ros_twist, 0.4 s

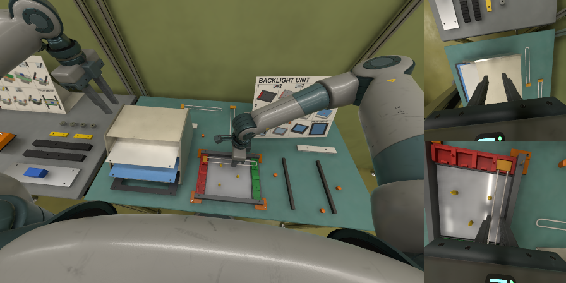R 416 -65 20, -1 1 -100, 100 1 -1, 26. L 477 419 267, 0 0 -100, 100 0 0, 40. Base. Head 6 57. Camera 125 9 636, 54 5 -84, 10 -100 0

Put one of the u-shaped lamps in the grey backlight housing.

right_twist: {linear: {x: -0.001, y: 0.000, z: 0.039}, angular: {x: 0.00, y: 0.00, z: 0.00}}
right_gripper: {position: 0.041}
left_twist: {linear: {x: 0.134, y: -0.048, z: -0.028}, angular: {x: 0.00, y: 0.00, z: 0.00}}
left_gripper: {position: 0.044}
cmd_vel: {linear: {x: 0.000, y: 0.000}, angular: {z: 0.000}}
head: {pan: 0.00, tilt: 0.00}
